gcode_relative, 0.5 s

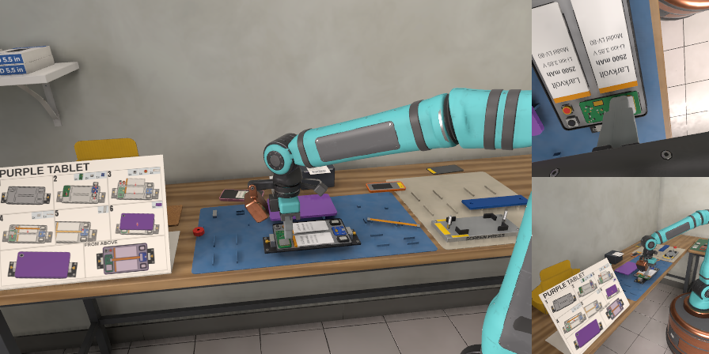R 420 356 56, 0 0 -100, -100 8 0, 0. Base. Camera -385 520 614, 89 -13 -43, -16 -99 -5

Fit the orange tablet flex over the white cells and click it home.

G91 G1 X12.9 Y-131.1 Z18.1 A0.3 B0.1 C-8.6 S17.0
